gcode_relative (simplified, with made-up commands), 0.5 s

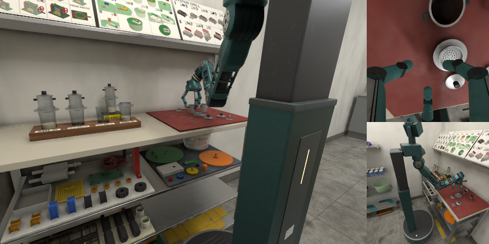R 521 -149 79, 0 0 -100, -76 -66 0, 63, tips 0 -40 153, 34 20 153, -34 20 152. Base. Camera -342 496 266, 80 -54 -26, -55 -84 3

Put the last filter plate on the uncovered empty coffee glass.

G91 G1 X-2.7 Y-51.1 Z-11.1 A0.0 B0.0 C-2.6 S63.2
